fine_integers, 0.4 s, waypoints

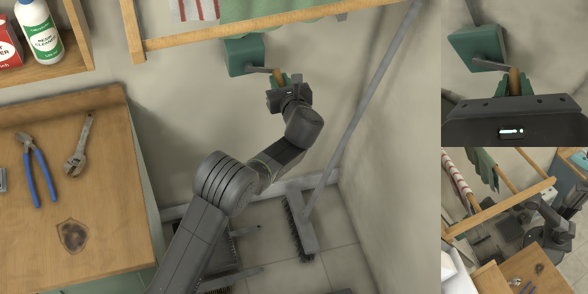R 162 -803 919, 67 -66 -33, -71 -71 -1, 24. Camera -271 96 2170, 31 -43 -85, -85 -53 -4
16198,-80275,91884,20889,-8692,14794,2373

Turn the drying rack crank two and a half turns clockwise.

20804,-75476,85596,20973,-8699,14628,1814
